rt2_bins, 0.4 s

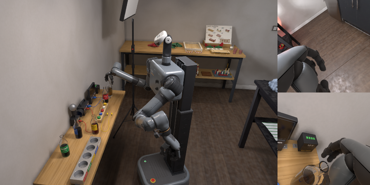R 391 -595 161, 2 -3 -100, 45 -89 4, 70, tips 17 4 123, 27 90 124, 6 90 125, -13 40 66. L 258 581 250, 26 3 -96, 85 -49 21, 10, tips 17 -28 108, 26 -65 109, 6 -44 75, -13 -41 67. Base. Camera 630 1294 1084, -24 -84 -49, -96 28 1

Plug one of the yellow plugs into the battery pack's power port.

0 128 128 137 128 128 128 69 128 128 128 128 128 128 128 128 128 128 128 128 128 128 128 128 128 128 229 128 128 128 128 128 128 128 128 128 128 128 128 128 128 128
